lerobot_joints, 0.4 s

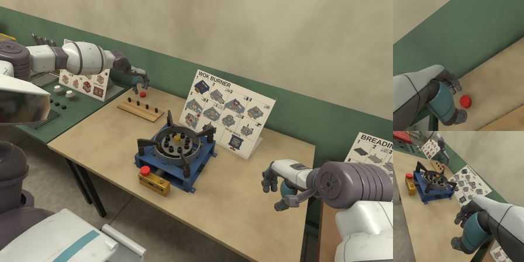R joints 138 101 -95 129 99 -65 -7, 504 -428 241, -1 -1 -100, 82 58 -1, 36, tips 21 30 153, 34 86 154, 9 87 154. L joints 125 46 -115 63 88 -37 23, 971 444 54, 0 0 -100, -100 0 0, 54, tips 21 -21 153, 33 -95 155, 9 -96 155. Torso joints 391. Base. Camera 102 -351 768, 67 30 -68, 46 -88 6
{"right_j1.pos": 137.7, "right_j2.pos": 101.0, "right_j3.pos": -94.5, "right_j4.pos": 129.2, "right_j5.pos": 99.5, "right_j6.pos": -65.5, "right_j7.pos": -6.8, "right_grip.pos": 30, "right_thumb_x.pos": 21.1, "right_thumb_y.pos": 30.0, "right_thumb_z.pos": 152.9, "right_index_x.pos": 33.6, "right_index_y.pos": 85.7, "right_index_z.pos": 154.3, "right_middle_x.pos": 8.6, "right_middle_y.pos": 86.6, "right_middle_z.pos": 154.3, "left_j1.pos": 124.7, "left_j2.pos": 46.1, "left_j3.pos": -114.7, "left_j4.pos": 63.0, "left_j5.pos": 88.3, "left_j6.pos": -36.7, "left_j7.pos": 23.1, "left_grip.pos": 46, "left_thumb_x.pos": 20.8, "left_thumb_y.pos": -20.6, "left_thumb_z.pos": 153.2, "left_index_x.pos": 33.4, "left_index_y.pos": -95.1, "left_index_z.pos": 154.6, "left_middle_x.pos": 9.0, "left_middle_y.pos": -95.5, "left_middle_z.pos": 154.5, "t1.pos": 391.1, "forward.pos": 0.0, "left.pos": 0.0, "turn_left.pos": 0.0}

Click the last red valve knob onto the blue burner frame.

{"right_j1.pos": 137.7, "right_j2.pos": 101.1, "right_j3.pos": -94.5, "right_j4.pos": 129.2, "right_j5.pos": 99.5, "right_j6.pos": -65.5, "right_j7.pos": -6.8, "right_grip.pos": 30, "right_thumb_x.pos": 21.3, "right_thumb_y.pos": 30.1, "right_thumb_z.pos": 152.9, "right_index_x.pos": 33.6, "right_index_y.pos": 85.1, "right_index_z.pos": 154.4, "right_middle_x.pos": 8.6, "right_middle_y.pos": 86.6, "right_middle_z.pos": 154.2, "left_j1.pos": 124.7, "left_j2.pos": 46.1, "left_j3.pos": -114.8, "left_j4.pos": 63.2, "left_j5.pos": 87.9, "left_j6.pos": -36.4, "left_j7.pos": 23.5, "left_grip.pos": 46, "left_thumb_x.pos": 20.9, "left_thumb_y.pos": -20.7, "left_thumb_z.pos": 153.2, "left_index_x.pos": 33.4, "left_index_y.pos": -95.1, "left_index_z.pos": 154.6, "left_middle_x.pos": 8.9, "left_middle_y.pos": -96.1, "left_middle_z.pos": 154.5, "t1.pos": 391.1, "forward.pos": -0.2, "left.pos": -0.1, "turn_left.pos": 0.0}
